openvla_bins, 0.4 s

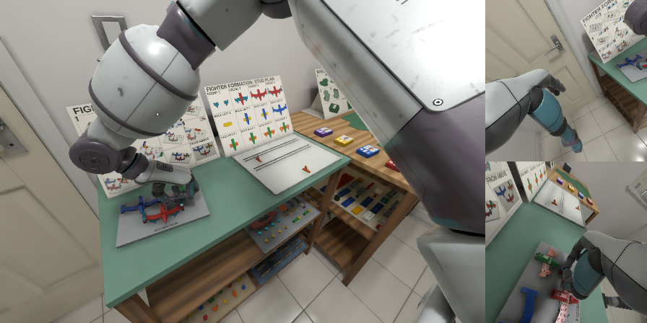R -184 122 547, 0 82 57, 95 -18 25, 0, tips 24 47 133, 28 69 136, 9 56 79. L -489 153 140, 0 81 58, 55 49 -68, 119, tips 22 14 152, 30 -130 154, 6 -130 154. Base. Head -34 36. Camera 450, 0 -81 -58

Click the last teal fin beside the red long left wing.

128 133 131 128 129 129 0 128 128 128 128 128 128 128 128 128 128 128 128 128 128 128 255 128 128 128 128 128 128 128 128 128 128 128 128 128 128
